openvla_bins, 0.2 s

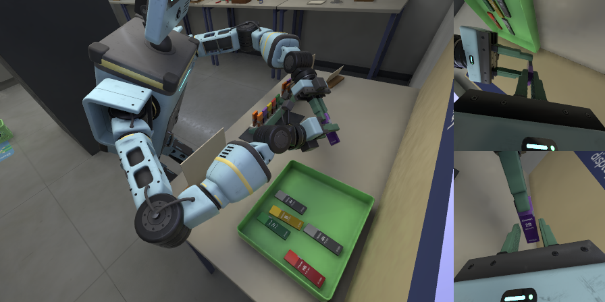R 295 -57 601, 89 -13 44, 37 -37 -85, 38. L 291 -101 618, 27 92 -28, 89 -13 44, 8. Base. Camera 582, -13 -68 -72

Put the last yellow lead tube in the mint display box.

119 129 124 128 128 128 81 133 127 130 128 128 128 13 128 128 128
